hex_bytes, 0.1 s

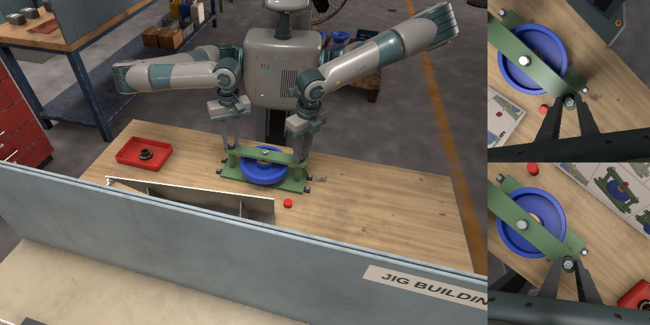R -52 684 794, 0 100 0, -96 0 -29, 27. L 179 684 726, 0 100 0, 82 0 58, 27. Base. Camera 813, -1 70 71, 100 1 0

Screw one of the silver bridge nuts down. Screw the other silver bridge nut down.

8008008008048036A6C9D7FB8008048008016B1C9D800800800
